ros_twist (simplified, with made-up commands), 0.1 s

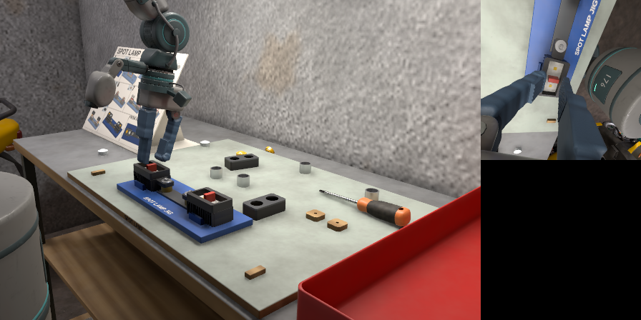R 390 -43 91, -22 2 -97, -97 7 22, 27. Base. Camera -69 -811 362, 65 69 -30, 73 -68 0

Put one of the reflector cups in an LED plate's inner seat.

twist: {linear: {x: 0.027, y: -0.005, z: 0.041}, angular: {x: 0.00, y: 0.00, z: 0.00}}
gripper: {position: 0.026}
cmd_vel: {linear: {x: 0.000, y: 0.000}, angular: {z: 0.00}}
